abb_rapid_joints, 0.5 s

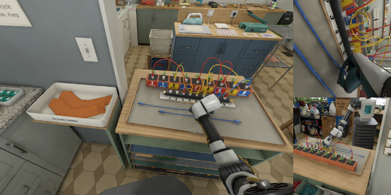R joints 11 29 87 -8 -69 6, 459 -531 23, -18 -52 -84, 96 -26 -5, 0, tips 18 36 105, 18 58 107, 7 44 67, -10 40 60, -21 40 54. Torso joints 381. Base. Head -13 45. Camera 79 -23 644, 68 -16 -72, -23 -97 0
MoveAbsJ [10.8,28.9,87.3,-8.4,-69.3,6.5], vmax, fine, tool0;
g_MoveTo 0.2;
Set_thumb [18.4,35.7,105.4];
Set_index [18.4,57.9,107.4];
Set_middle [6.8,43.9,67.3];
Set_ring [-9.7,40.1,59.9];
Set_little [-21.4,40.3,54.2];
Set_torso [380.8];
Set_base [0.0,0.0,0.0];
Set_head [-13.0,45.0];

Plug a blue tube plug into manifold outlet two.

MoveAbsJ [11.4,30.3,90.7,-6.8,-73.1,5.6], vmax, fine, tool0;
g_MoveTo 0.0;
Set_thumb [18.4,43.7,101.4];
Set_index [20.4,48.9,102.4];
Set_middle [6.8,45.0,62.4];
Set_ring [-9.7,41.1,56.9];
Set_little [-21.5,41.6,51.6];
Set_head [-13.1,45.0];
